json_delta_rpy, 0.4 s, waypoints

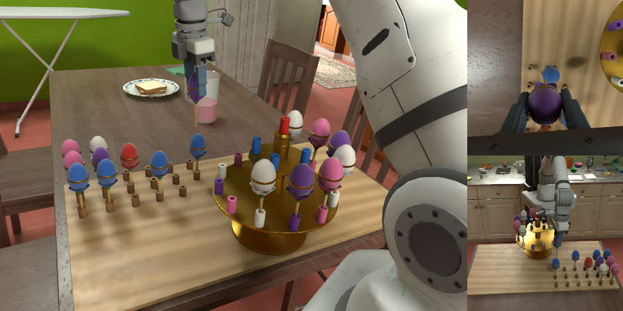R 650 -250 266, -2 -10 -99, -97 25 -1, 40. Base. Camera 77 297 535, 55 -68 -49, -75 -66 7

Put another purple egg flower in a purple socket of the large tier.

{"arm": {"position": {"x": -153.8, "y": -53.3, "z": 2.5}, "rotation": {"roll": 0.0, "pitch": 0.2, "yaw": 0.0}, "grip": 0.31}, "base": {"forward": 0.2, "left": 0.0, "turn_left": 0.0}}
